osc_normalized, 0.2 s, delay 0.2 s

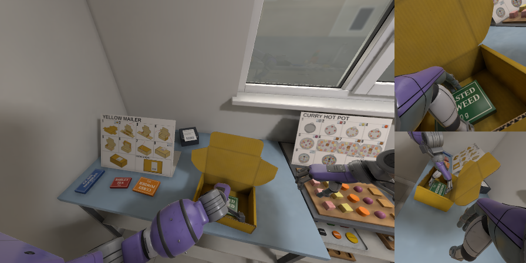R 481 -316 941, 1 0 -100, 33 94 0, 42, tips 15 18 124, 21 75 125, 4 75 126, -13 76 122. L 430 -31 805, 2 -14 -99, -100 8 -3, 73, tips 15 -3 125, 21 -91 126, 4 -91 125, -13 -91 121. Base. Camera 139 21 1395, 78 19 -60, 24 -97 0

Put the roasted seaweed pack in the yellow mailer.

[0.000, 0.000, 0.000, 0.000, 0.000, 0.000, 0.12, 0.000, 0.000, 0.000, 0.000, 0.000, 0.000, 0.000, 0.000, 0.000, 0.000, 0.000, 0.000, 0.000, 0.000, 0.000, 0.000, 0.000, 0.000, -0.23, 0.005, 0.070, 0.005, 0.005, -0.035, -0.007, 0.003, -0.020, -0.001, -0.004, -0.017, -0.001, 0.000, 0.000, 0.000]
